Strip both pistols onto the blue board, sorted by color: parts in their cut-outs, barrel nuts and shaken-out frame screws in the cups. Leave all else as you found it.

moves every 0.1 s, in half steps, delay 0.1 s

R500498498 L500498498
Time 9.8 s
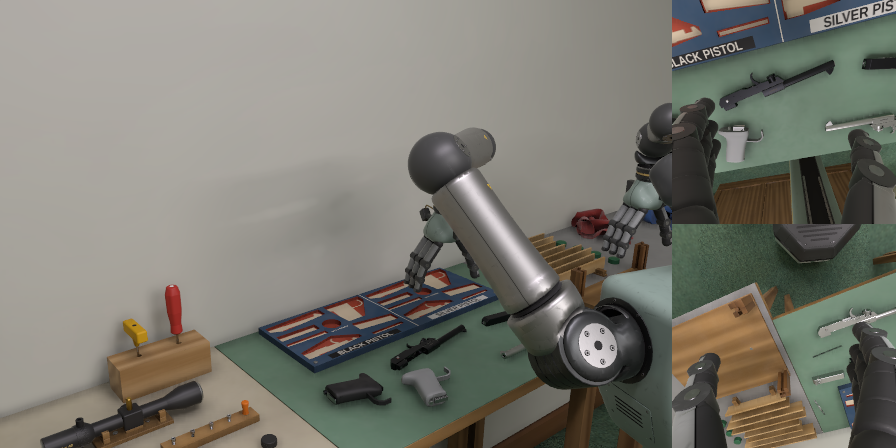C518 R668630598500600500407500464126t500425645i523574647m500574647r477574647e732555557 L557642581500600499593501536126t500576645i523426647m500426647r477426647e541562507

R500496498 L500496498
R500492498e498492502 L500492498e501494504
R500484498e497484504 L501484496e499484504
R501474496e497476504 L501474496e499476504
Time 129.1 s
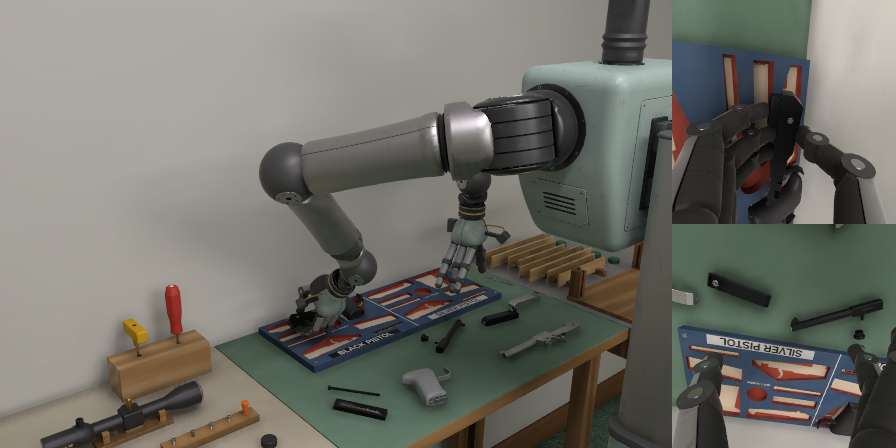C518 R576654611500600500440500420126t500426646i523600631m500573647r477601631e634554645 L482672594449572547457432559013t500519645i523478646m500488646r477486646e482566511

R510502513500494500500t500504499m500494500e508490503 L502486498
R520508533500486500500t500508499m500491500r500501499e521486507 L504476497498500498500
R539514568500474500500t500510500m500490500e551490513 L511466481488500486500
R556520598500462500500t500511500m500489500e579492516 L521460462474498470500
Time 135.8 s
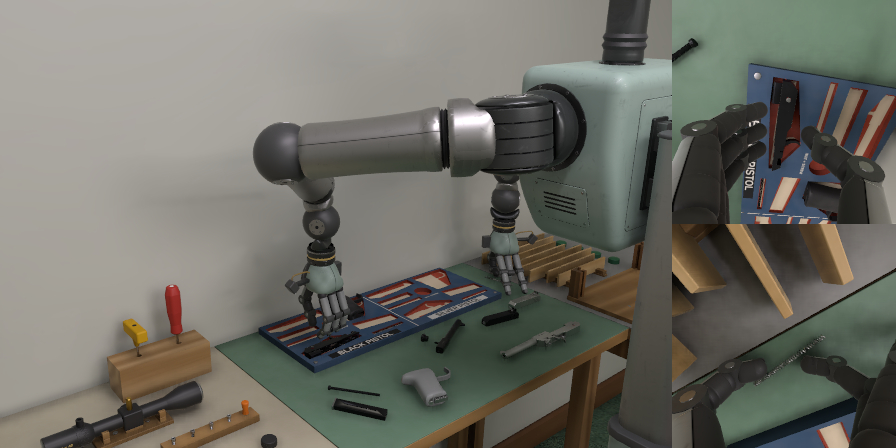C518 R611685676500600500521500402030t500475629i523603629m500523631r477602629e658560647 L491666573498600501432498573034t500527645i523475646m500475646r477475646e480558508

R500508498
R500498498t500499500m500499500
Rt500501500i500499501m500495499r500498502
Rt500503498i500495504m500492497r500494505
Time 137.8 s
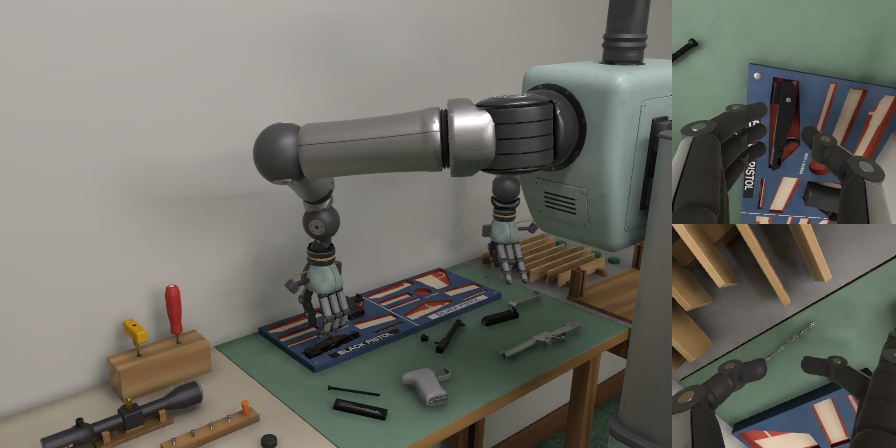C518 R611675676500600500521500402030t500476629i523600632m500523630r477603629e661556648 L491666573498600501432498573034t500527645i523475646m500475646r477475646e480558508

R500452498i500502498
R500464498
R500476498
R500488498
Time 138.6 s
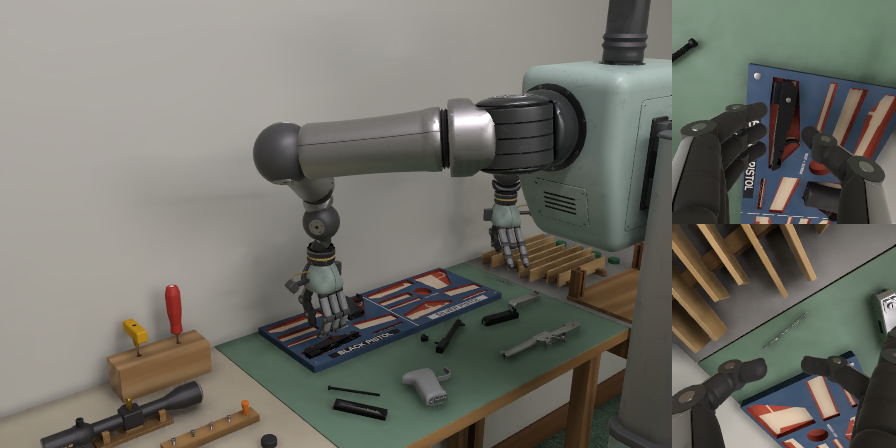C518 R611665676500600500521500402030t500476629i523599633m500523630r477603629e665550648 L491666573498600501432498573034t500527645i523475646m500475646r477475646e480558508

R502504498
R502514498
R502530498
R504546499
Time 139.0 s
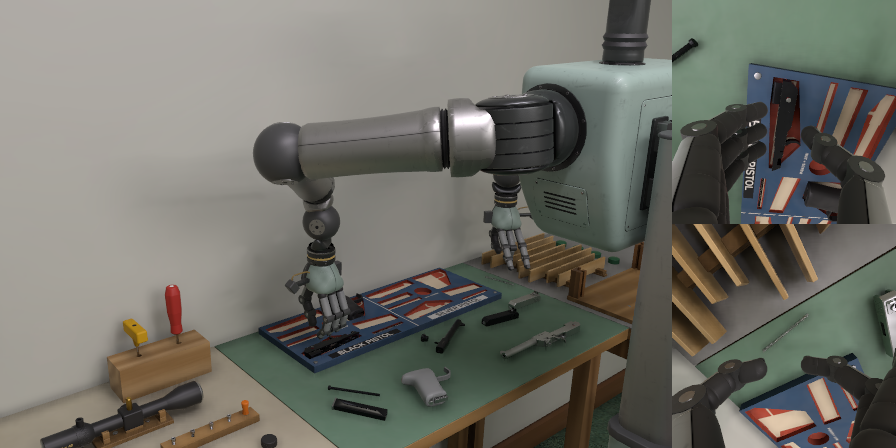C518 R611667676500600500521500402030t500476629i523602629m500523630r477603629e665551648 L491666573498600501432498573034t500527645i523475646m500475646r477475646e480558508

R504552499
R504552499
R504538499e480520497
R502520498
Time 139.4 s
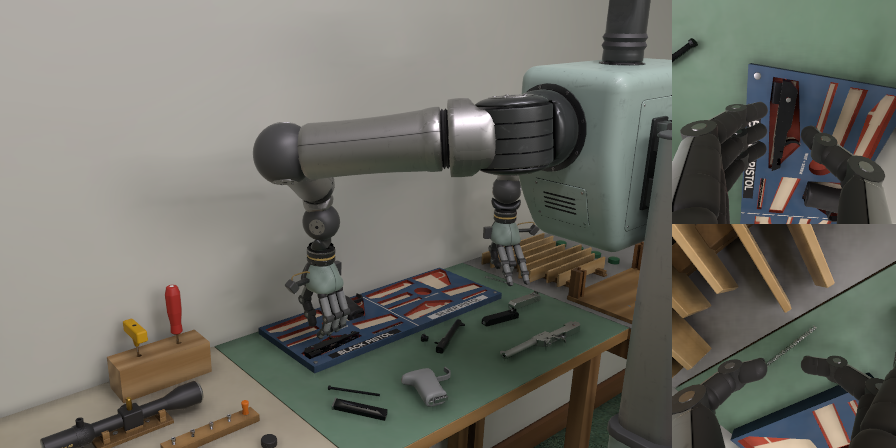C518 R612679676501600499521499402030t500476629i523602629m500523630r477603629e661557648 L491666573498600501432498573034t500527645i523475646m500475646r477475646e480558508

R500506498
hold
hold
hold
R500502498502498500500
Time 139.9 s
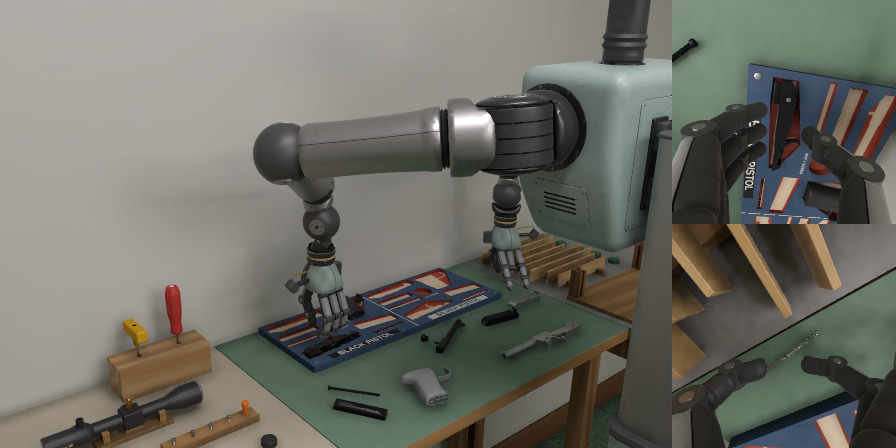C518 R612681676500600500521500402030t500476629i523602629m500523630r477603629e660558648 L491666573498600501432498573034t500527645i523475646m500475646r477475646e480558508

R501504496
R501506494500496500500
R499504496
R500506498500498500500
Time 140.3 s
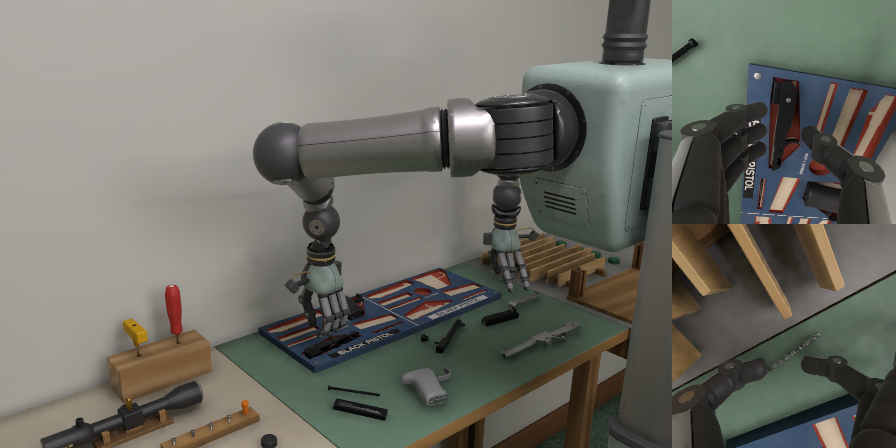C518 R612682675500600500523500403030t500476629i523602629m500523630r477603629e660559648 L491666573498600501432498573034t500527645i523475646m500475646r477475646e480558508

R500508498
R502508498
R502508498
R502508498
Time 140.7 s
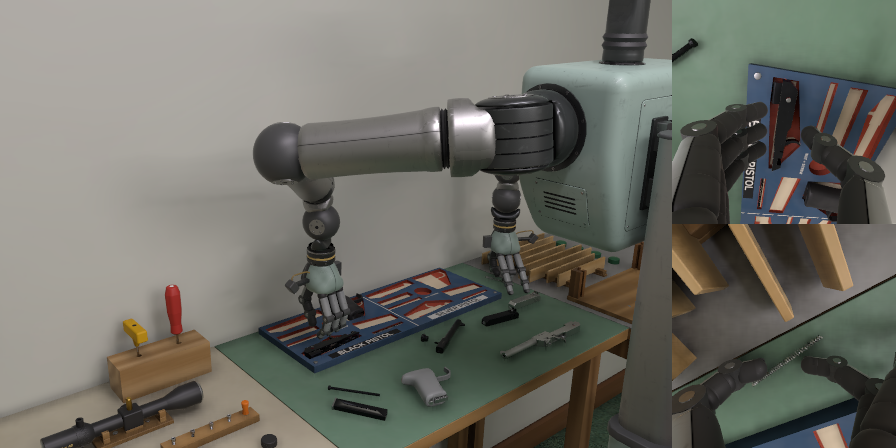C518 R612684676500600500524500403030t500476629i523602629m500523630r477603629e659560647 L491666573498600501432498573034t500527645i523475646m500475646r477475646e480558508

R501506496
R500506498
R500508498
R500498498
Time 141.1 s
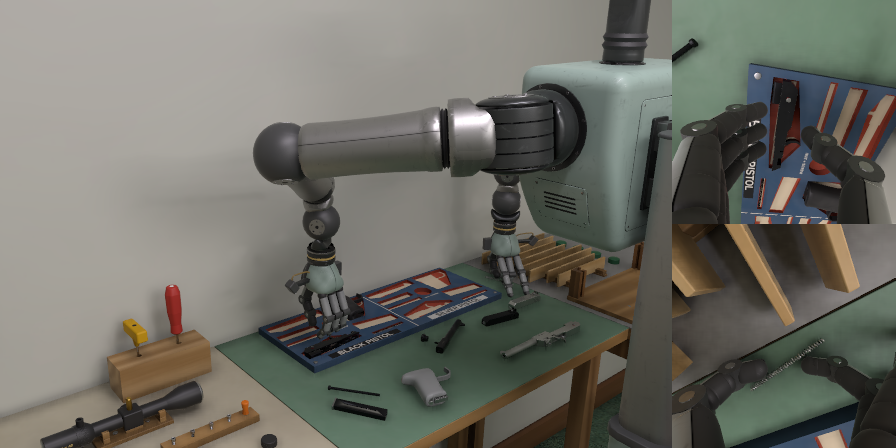C518 R612686675500600500524500403029t500476628i523602629m500523630r477603629e658561647 L491666573498600501432498573034t500527645i523475646m500475646r477475646e480558509

Rm500499501
R502498498
hold
hold
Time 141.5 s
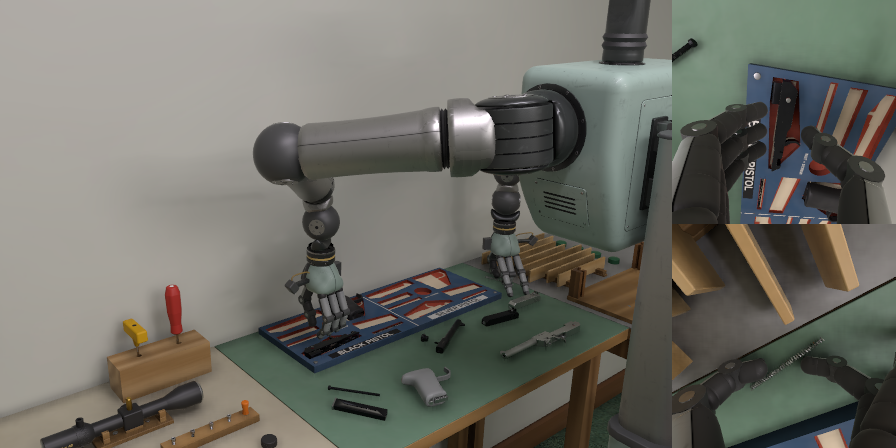C518 R612685675500600500524500403029t500476629i523602629m500523630r477603629e658561647 L491666573498600501432498573034t500527645i523475646m500475646r477475646e480558509

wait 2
R500500498
hold
Rm500501500
hold
Rm500501501
Rt500501501m500499501
Rt500505501m500496501
Rt500505500m500495500
R502502498m500495500
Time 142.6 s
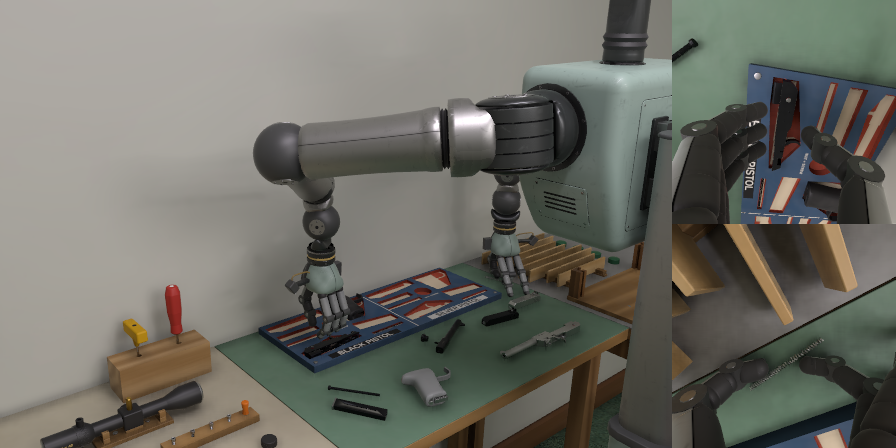C518 R612685675500600500524500403025t500478629i523602629m500521631r477603629e658561647 L491666573498600501432498573034t500527645i523475646m500475646r477475646e480558509

R502502498t500503500m500495500
Rm500495500
Rt500503500m500495500
Rt500503500m500495500
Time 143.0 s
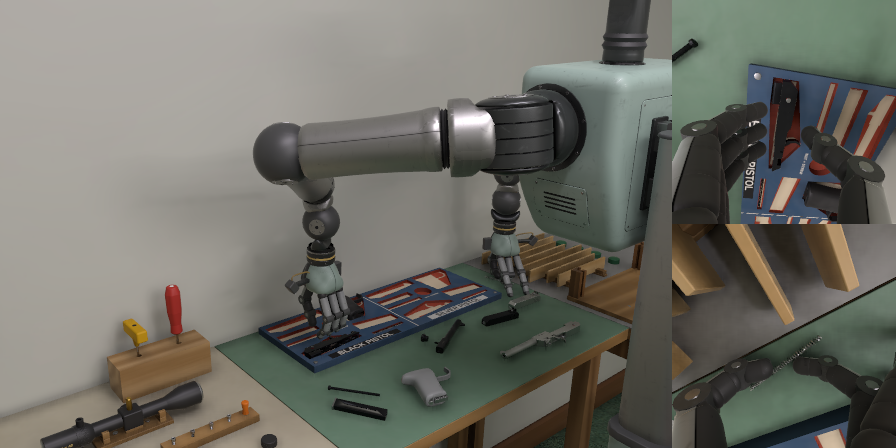C518 R612685675500600500524500403016t500481629i523602629m500515630r477603629e658561647 L491666573498600501432498573034t500527645i523475646m500475646r477475646e480558509

Rt500504500m500495500
Rt500504500m500496500
Rt500504500m500496500
Rt500504500m500496500
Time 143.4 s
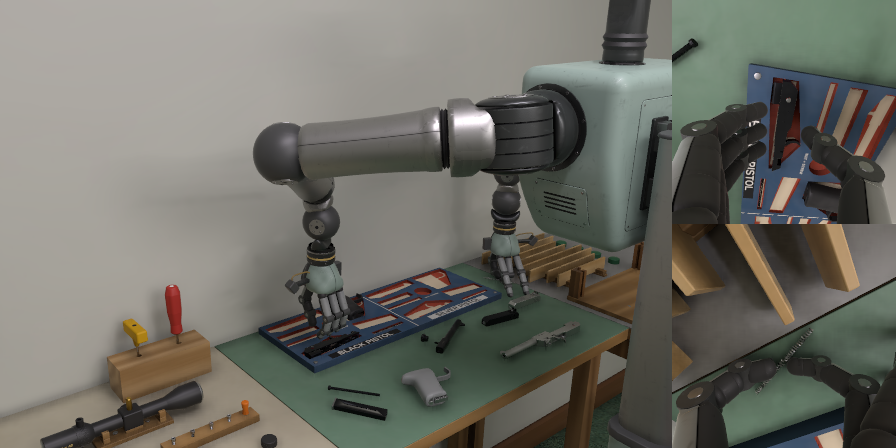C518 R612685675500600500524500403008t500484628i523602629m500510630r477603629e658561647 L491666573498600501432498573034t500527645i523475646m500475646r477475646e480558509

Rt500504501m500496501
Rt500504501m500496501
Rt500504501
Rt500500499i500499501m500498498r500499501
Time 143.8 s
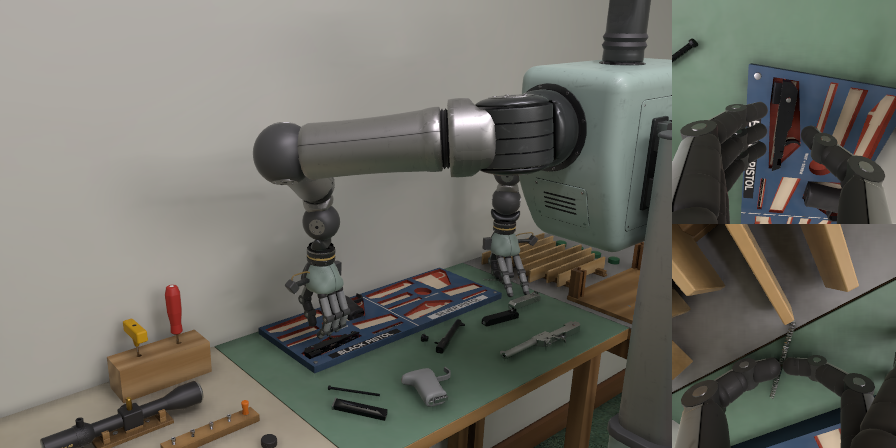C518 R612685675500600500524500403001t500488629i523602629m500507631r477603629e658561647 L491666573498600501432498573034t500527645i523475646m500475646r477475646e480558509

Rt500502498i500496503m500495496r500496503
Rt500502497i500494505m500494495r500494505
Rt500503498i500494505m500494497r500494505
Ri500494505r500494505
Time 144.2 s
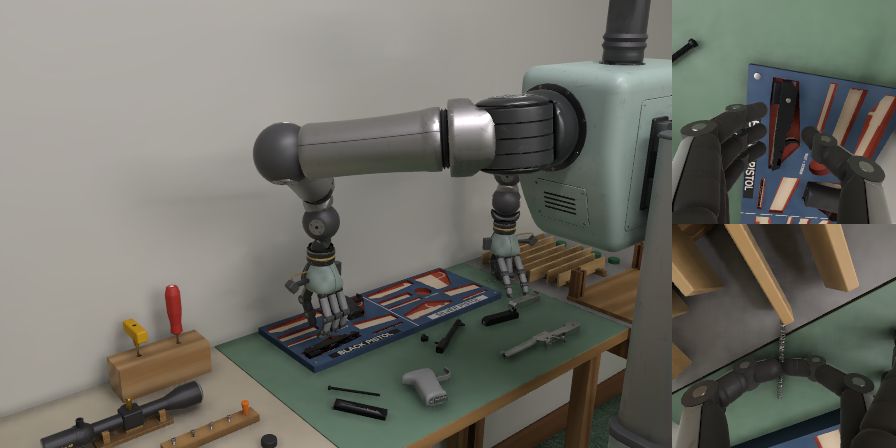C518 R612686675500600500524500403000t500488628i523600631m500506629r477600631e658561647 L491666573498600501432498573034t500527645i523475646m500475646r477475646e480558509

Ri500494505r500494505
R502496500i500494505r500494505
R502490500
R500484500i500494505r500494505
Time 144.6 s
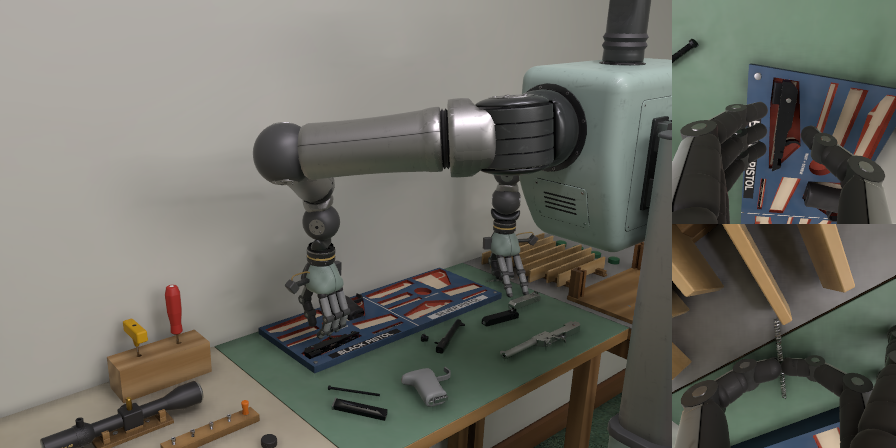C518 R612685675501600499524499403000t500488628i523597634m500505630r477598633e658561647 L491666573498600501432498573034t500527645i523475646m500475646r477475646e480558509

R500480498i500493505r500494505
R500474498i500493504r500494504
R502472498
R502482498i500495503r500497502
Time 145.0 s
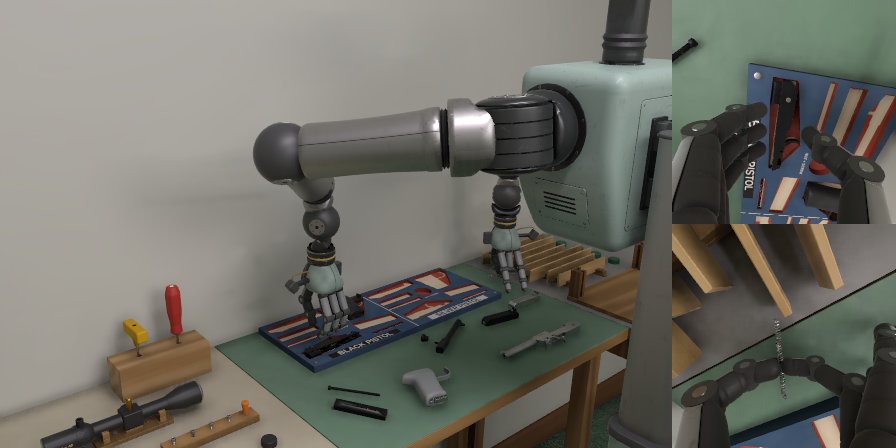C518 R612681675500600500524500403000t500488628i523589640m500505630r477591639e660559648 L491666573498600501432498573034t500527645i523475646m500475646r477475646e480558508

Ri500494503r500497502
R500498498i500493504r500497502
Ri500496502r500498501
Ri500496502
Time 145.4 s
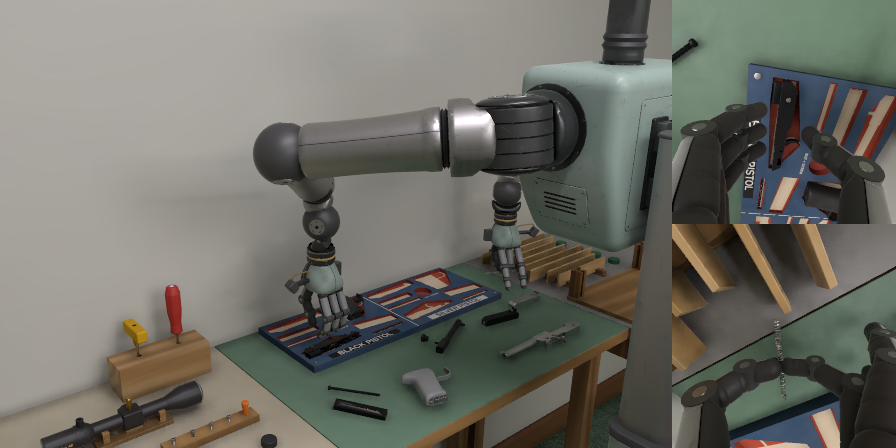C518 R612679675500600500524500403000t500488628i523582644m500505630r477586642e661557648 L491666573498600501432498573034t500527645i523475646m500475646r477475646e480558508

hold
R502494498r500498501 L510498499500506500500
R502484498 L527496506500518500500
R497470494500498500500 L560490516500540500500
R490452485498496500500 L600484525498568500500
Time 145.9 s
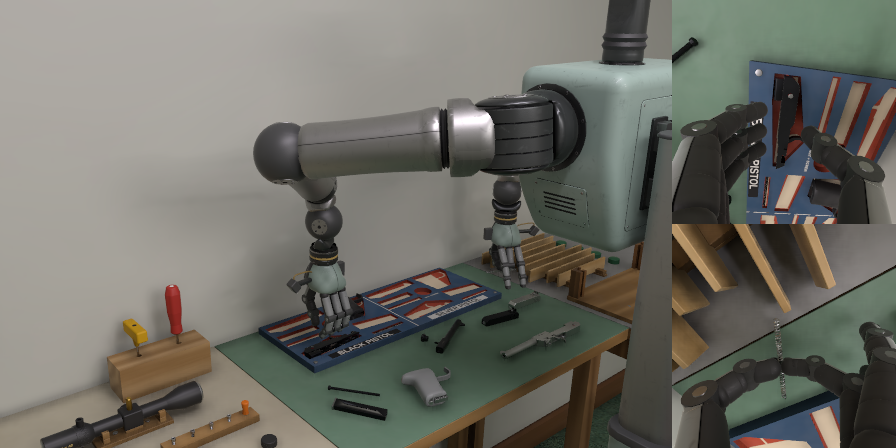C518 R612678675500600500524500403000t500488628i523579645m500505630r477585642e662557648 L494666574498600501436498577034t500527645i523475646m500475646r477475646e481558510

R473448460497486496500i500499500r500498501 L625484531498586502500
R447462426493472491500 L636488536498594502500
R426484402488462486500e407490498 L638498536498596500500e547494603
R421508395486458486500e384508493 L633512534498592500500
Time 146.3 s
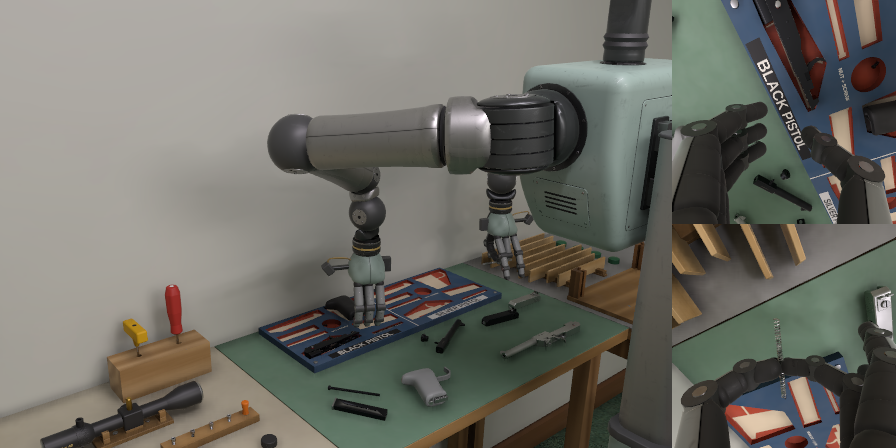C518 R605669666503600498535497406000t500488628i523578645m500505630r477583643e659552648 L519663581499600501492499600034t500527645i523475646m500475646r477475646e486557524

R428528404487462488500e391524484 L619528530498584498500
R449546427489474491500 L600542525500570498500
R470546454493484495500 L572542518500550500500
R490532481 L533530506500522500500
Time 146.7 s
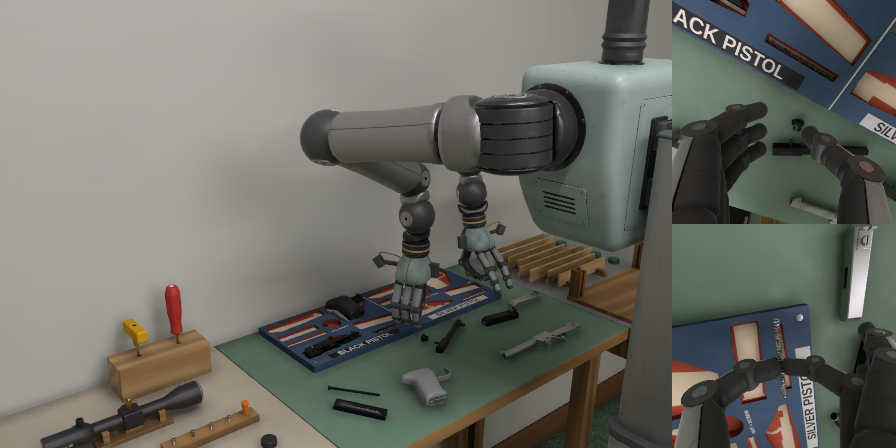C518 R591675647514598491557484420000t500488628i523578645m500505630r477583643e637555645 L545669588500600500552500585034t500527645i523475646m500475646r477475646e499559545

R499518494 L510516499
L500506498
L498500498
hold
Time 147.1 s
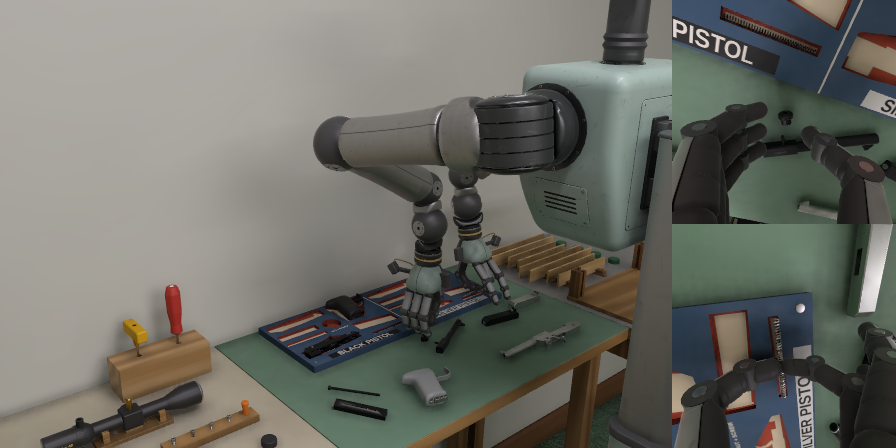C518 R590680645515598490560483422000t500488628i523578645m500505630r477583643e634559644 L550673589500600500561500580034t500527645i523475646m500475646r477475646e502562548

hold
hold
R502502500
R502504500502498500500
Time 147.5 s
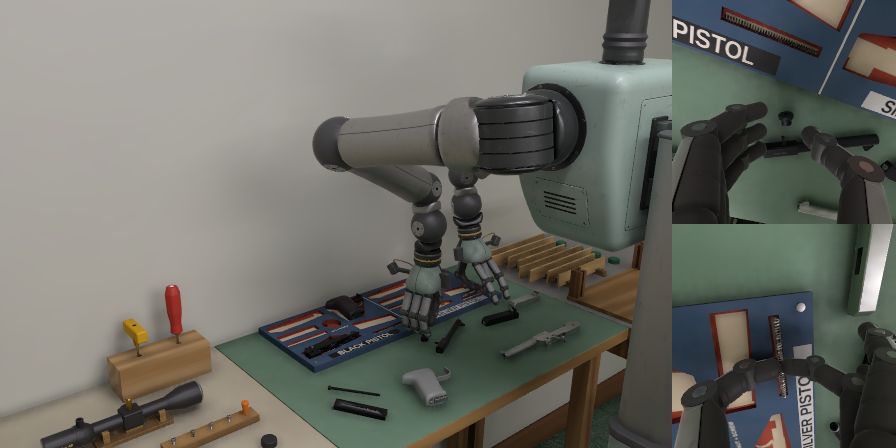C518 R589679645515598490560483422000t500488628i523578645m500505630r477583643e634559644 L549673589500600500560500580034t500527645i523475646m500475646r477475646e502562548

R502506498
R500506498
R500504498
hold
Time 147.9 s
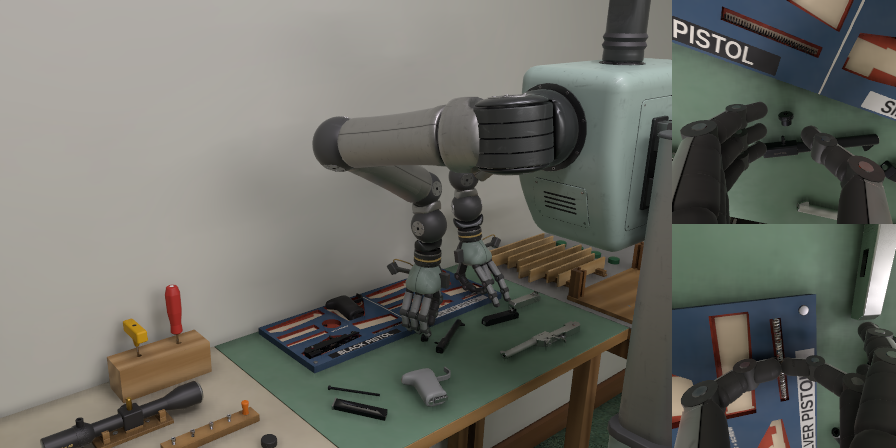C518 R590681645515598491560483422000t500488628i523578645m500505630r477583643e633560644 L549673589500600500560500580034t500527645i523475646m500475646r477475646e502562548

R497500496
R495500493
hold
hold
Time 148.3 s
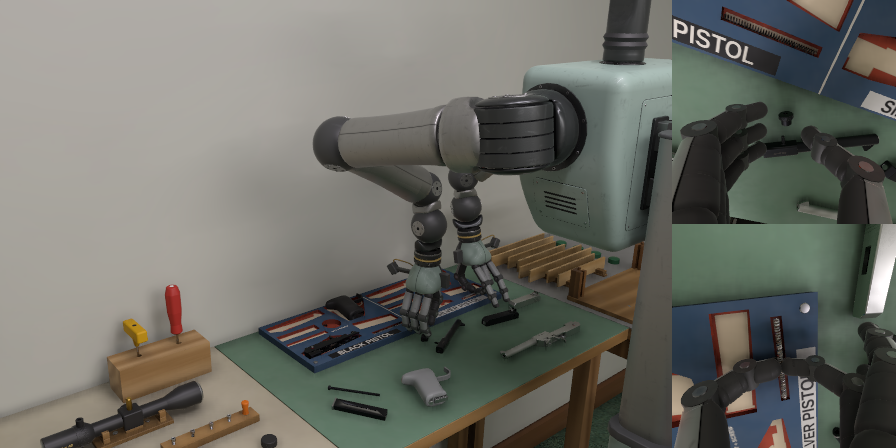C518 R589681645515598491560484422000t500488628i523578645m500505630r477583643e633560644 L549673589500600500560500580034t500527645i523475646m500475646r477475646e502562548

hold
Rt500501500m500497499
R501498494t500501500m500499500
R501496494498498500500t500499500m500501500
hold
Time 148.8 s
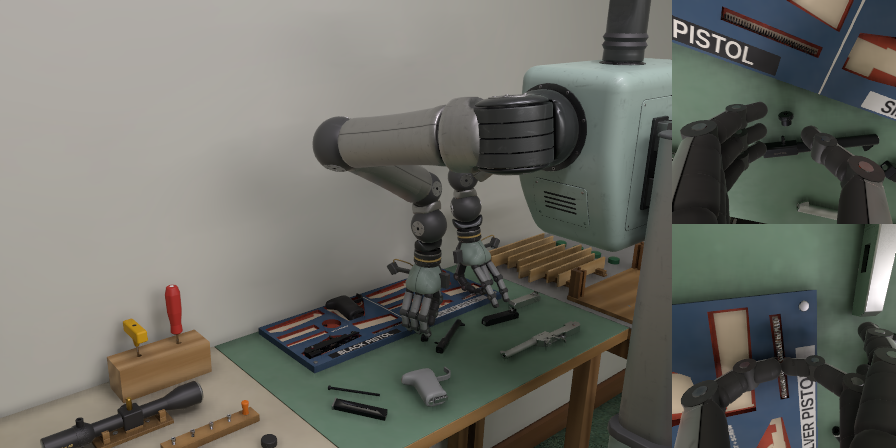C518 R589681645515598491560483422000t500488628i523578645m500505630r477583643e633560644 L549673589500600500560500580034t500527645i523475646m500475646r477475646e502562548

R500494498500500500500t500498500m500502500
R500492498t500496500i500508496m500506500r500507496
R500484498t500494500i500516491m500509500r500512492
R502474498i500517490r500512492
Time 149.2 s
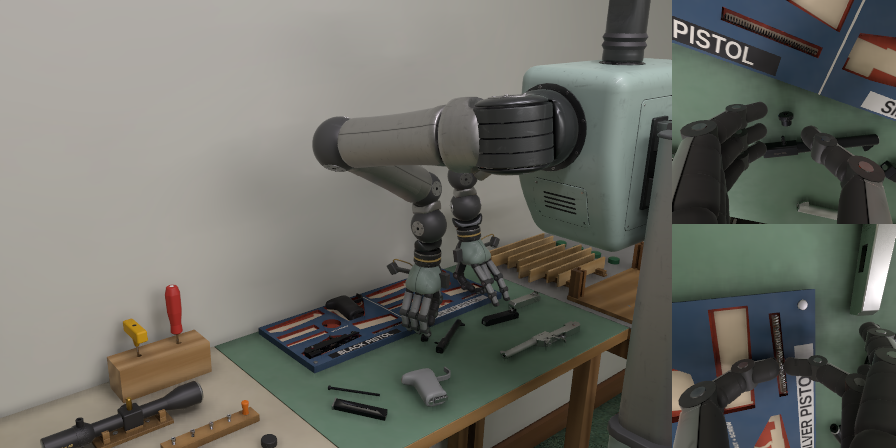C518 R589680644515598490561483422005t500486628i523581644m500508630r477585642e633560644 L549673589500600500560500580034t500527645i523475646m500475646r477475646e502562548

R502462498t500498501i500516490m500505501r500511492
R501456496i500511492r500510492
R501464496i500508494r500508494
R500478498
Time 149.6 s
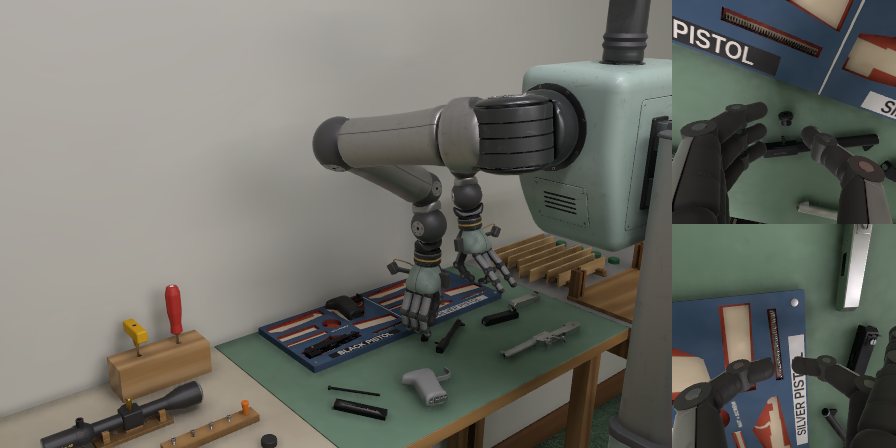C518 R589672644515598490561483422014t500483629i523599632m500515631r477599633e635555645 L549673589500600500560500580034t500527645i523475646m500475646r477475646e502562548

R500490498
Rr500501499
hold
Ri500501499
R502496498
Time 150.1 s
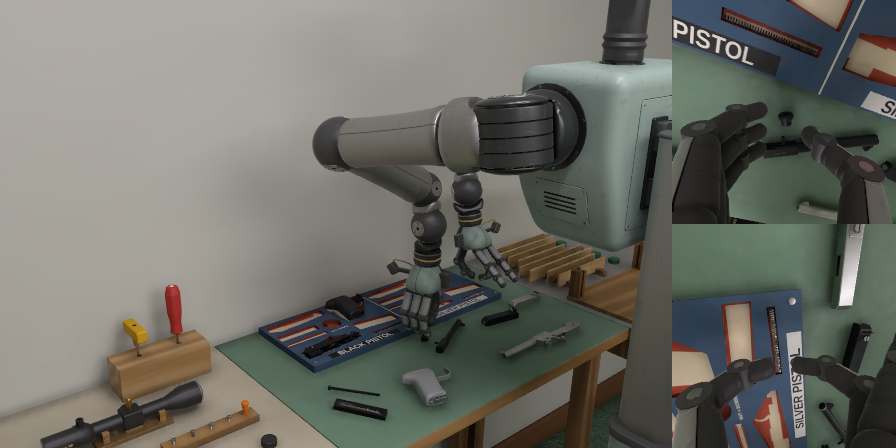C518 R589670644515598490561483422014t500483629i523602630m500515631r477602629e636553645 L549673589500600500560500580034t500527645i523475646m500475646r477475646e502562548

R502484498
R500470498
R501464496
R501466496
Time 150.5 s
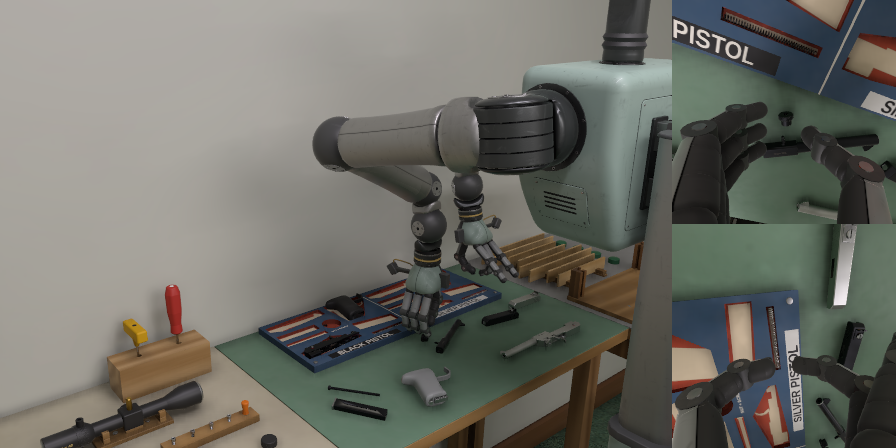C518 R589666645515598490561483422014t500483629i523601630m500515631r477603629e637552646 L549673589500600500560500580034t500527645i523475646m500475646r477475646e502562548

R501478496
hold
hold
hold
Rt500498502i500500499m500503502r500499501
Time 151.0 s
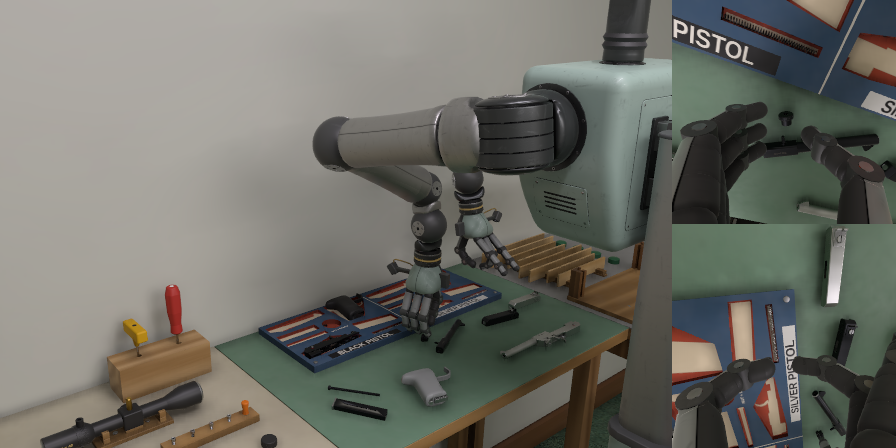C518 R589663644515598490561483422014t500483629i523601630m500515631r477603629e638549646 L549673589500600500560500580034t500527645i523475646m500475646r477475646e502562548

Rt500486512i500494505m500515511r500492506
Rt500468518i500488509m500536518r500482513
Rt500452515i500482511m500549514r500475515
Rt500455507i500480510m500545505r500478512
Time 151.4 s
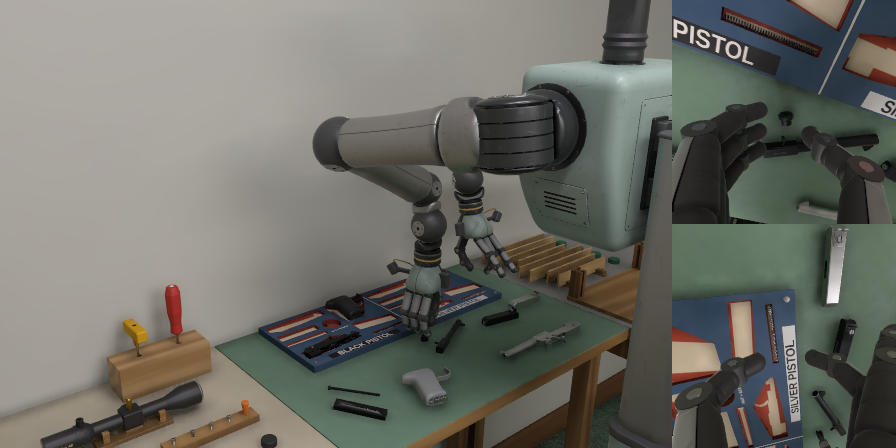C518 R589663644515598490561483422052t500466643i523592638m500536646r477592637e638549646 L549673589500600500560500580034t500527645i523475646m500475646r477475646e502562548

Rt500466499i500486506
Rm500513498
Rt500491498m500505499
Rt500496499
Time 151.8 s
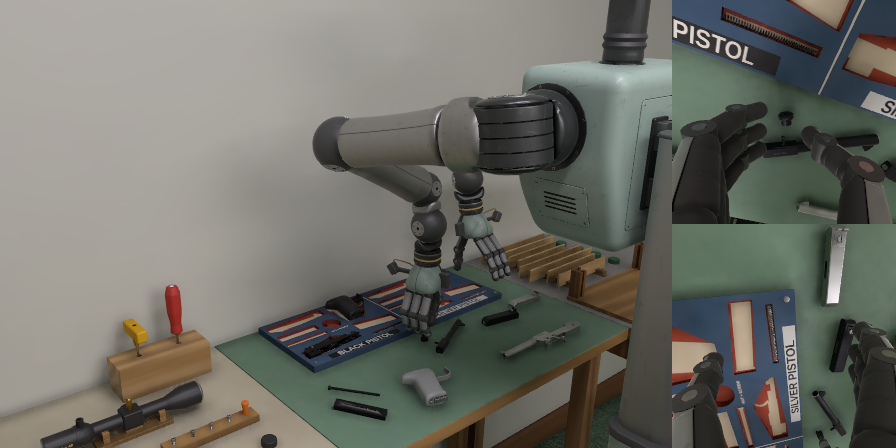C518 R589663644515598490561483422126t500427646i523574647m500573647r477575646e638549646 L549673589500600500560500580034t500527645i523475646m500475646r477475646e502562548

Rt500507500i500497500m500496500r500495501 L500496498
Rt500511500i500493500m500492500r500492501 L500490498
Rt500511499i500490500m500489500r500489500 L500482498500492500500
Rt500509499i500489500m500489500r500489500 L500476500500478500500
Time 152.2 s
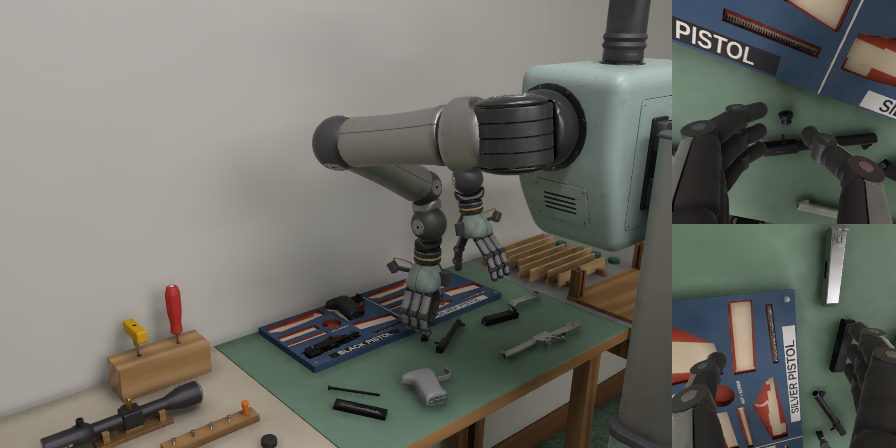C518 R589663644515598490561483422117t500433646i523569647m500568647r477569647e638549646 L549672589500600500560500580034t500527645i523475646m500475646r477475646e502562548

Rt500507499i500489499m500489499r500490499 L500486500500468500500
Rt500506500i500489500m500489500r500490500 L500506500500466500500
Rt500506500i500489500m500489500r500489500 L500518500500474500500
Rt500506500i500489500m500489500r500489500 L500516500500488500500
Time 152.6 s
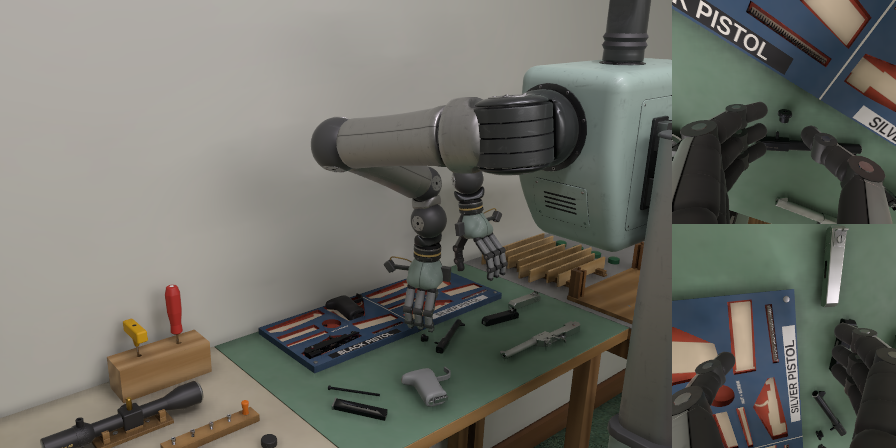C518 R589663644515598490561483422096t500441645i523555647m500555647r477556647e638549646 L549671589500600500541500591034t500527645i523475646m500475646r477475646e501562547

Rt500506500i500489500m500488500r500488500 L502512498502496500500
Rt500507500i500489500m500488500r500488500
Rt500508500i500489500m500488500r500488500 L501498496500500500500
Rt500509500i500488500m500488500r500488500
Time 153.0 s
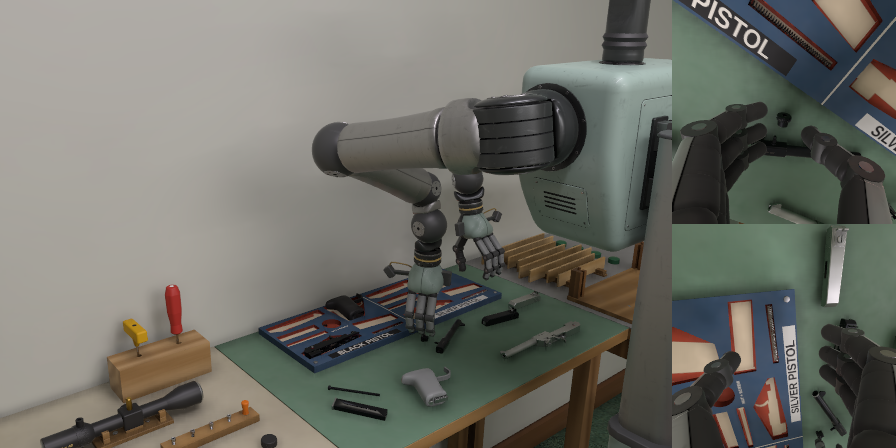C518 R589663644515598490561483422076t500447645i523543647m500541647r477542647e638549646 L549673589500600500537500593034t500527645i523475646m500475646r477475646e502564547

Rt500510500i500488500m500488500r500488500
Rt500510500i500488500m500488500r500488500
Rt500510500i500489500m500495500r500489500
Rt500510500i500494500m500495500r500495500 L500500498
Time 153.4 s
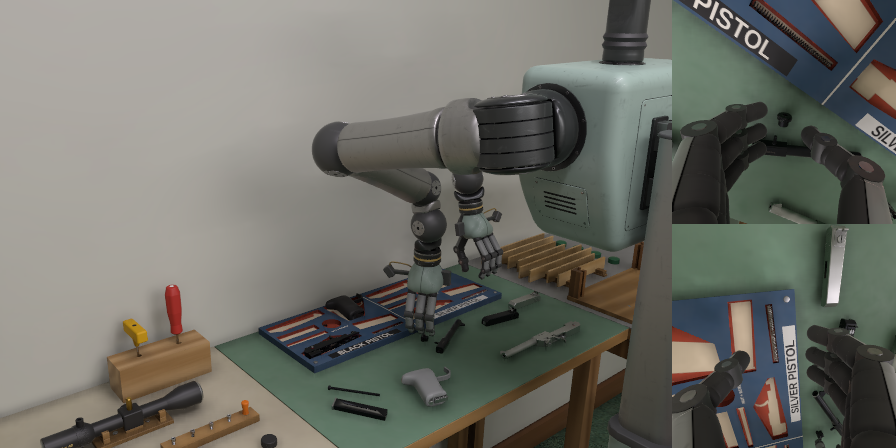C518 R589663644515598490561483422053t500457646i523530647m500528647r477529647e638549646 L549673589500600500537500593034t500527645i523475646m500475646r477475646e502564547

Rt500511500i500495500m500496500r500496500 L500504498
Rt500512500 L500506498
Ri500499500m500499500r500499500 L501506496
Rt500504498i500497499m500497499r500497499 L501506496
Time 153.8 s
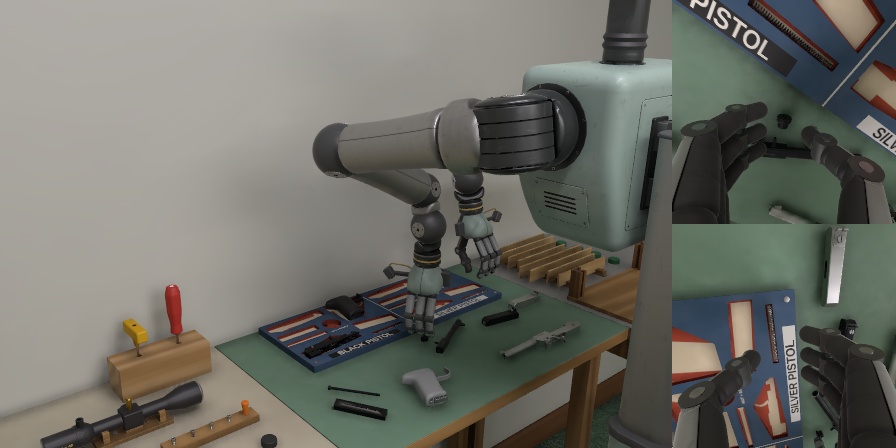C518 R589663644515598490561483422040t500467646i523524647m500524647r477524647e638549646 L549674589500600500537500593034t500527645i523475646m500475646r477475646e502565547

Rt500502499i500499500m500499500r500499500 L501508496
Rt500504500 L500510498
Rt500504500i500499500m500499500r500499500 L500510498
Rt500507498i500497499m500497499r500497499 L500510498
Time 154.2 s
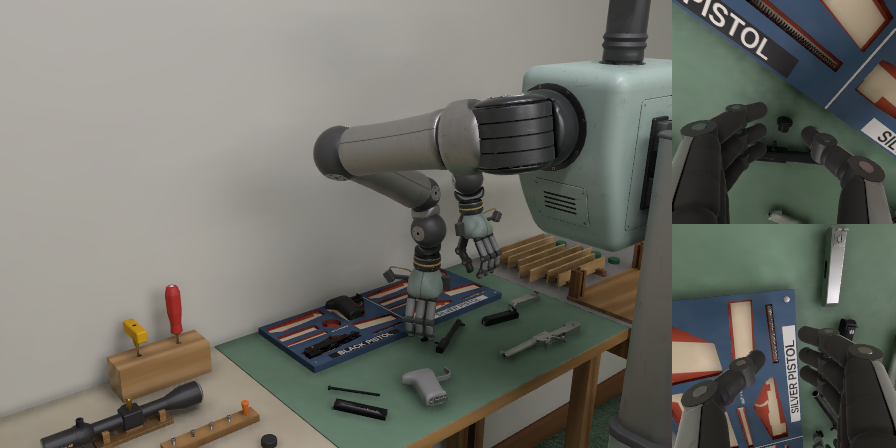C518 R589663644515598490561483422033t500472645i523522647m500523647r477523647e638549646 L549676589500600500537500593034t500527645i523475646m500475646r477475646e502566547

Rt500501500i500501500m500501500r500501500 L500510498
Rt500501500i500501500m500501500r500501500 L500510498
Rt500499501 L500508498
L501510496
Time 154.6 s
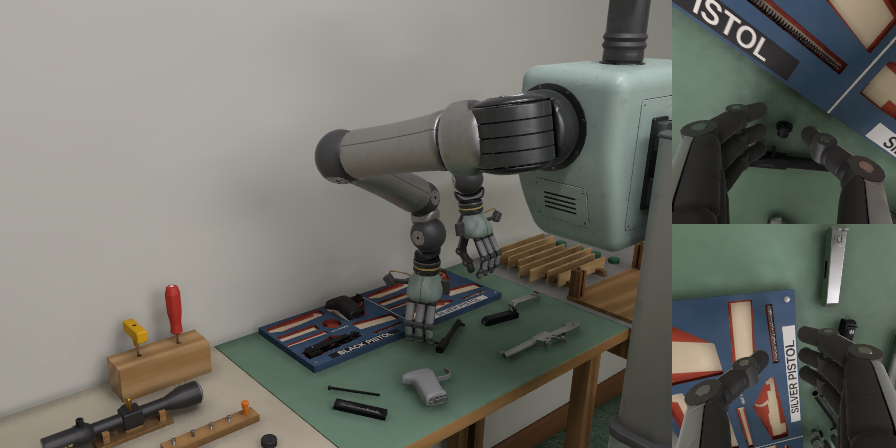C518 R589663644515598490561483422029t500476644i523522646m500522646r477522646e638549646 L549679589500600500537500593034t500527645i523475646m500475646r477475646e503568547

L501510496
L500510498
L500510498
L500498498
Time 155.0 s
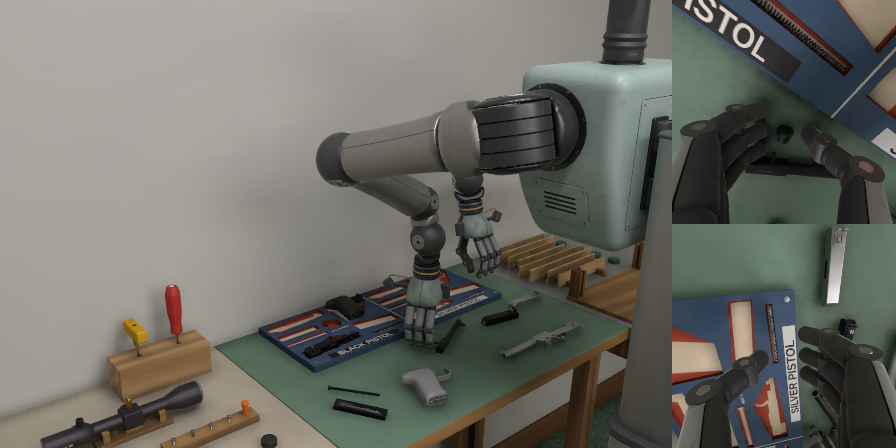C518 R589663644515598490561483422030t500475645i523522646m500523646r477523646e638549646 L549681589500600500537500593034t500526645i523475646m500475646r477475646e504569547

Lm500500501
hold
hold
hold
